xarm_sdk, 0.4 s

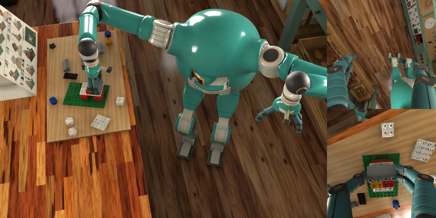R 297 -468 895, 1 1 -100, 99 16 1, 58, tips 0 -37 145, 12 38 146, -12 38 147. L 371 296 1032, 1 0 -100, 0 -100 0, 126, tips 0 75 145, 12 -74 147, -12 -74 147. Base. Camera 1152 112 2158, -53 -17 -83, -29 96 -1
right.set_servo_cartesian([297.3, -467.6, 895.1, 179.3, -0.3, 99.3])
right.set_gripper_position(388)
right.move_thumb(0.0, -37.1, 144.9)
right.move_index(11.5, 37.5, 146.3)
right.move_middle(-11.5, 37.6, 146.5)
left.set_servo_cartesian([370.8, 296.2, 1032.3, 180.0, -0.4, 0.0])
left.set_gripper_position(850)
left.move_thumb(0.0, 75.1, 145.4)
left.move_index(11.5, -74.0, 146.6)
left.move_middle(-11.5, -74.0, 146.6)
base.move(0.0, 0.0, 0.0)

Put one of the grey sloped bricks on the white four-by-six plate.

right.set_servo_cartesian([297.4, -468.7, 889.2, 178.6, -0.2, 99.6])
right.set_gripper_position(286)
right.move_thumb(0.0, -12.4, 138.8)
right.move_index(11.5, 18.5, 142.4)
right.move_middle(-11.5, 18.1, 142.6)
left.set_servo_cartesian([370.7, 296.4, 1032.4, 180.0, -0.4, 0.0])
base.move(0.1, 0.1, 0.0)
